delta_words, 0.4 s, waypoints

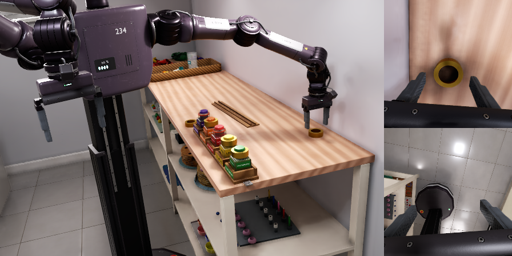R -291 279 777, 0 100 0, -87 0 -50, 110. L 456 587 1421, 0 100 0, -96 0 -30, 76. Base. Camera 639, -4 36 93, 100 10 0

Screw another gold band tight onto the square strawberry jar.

R away 1 tipaway 0 L left 2 down 37 away 2 tipaway 0 B500500500
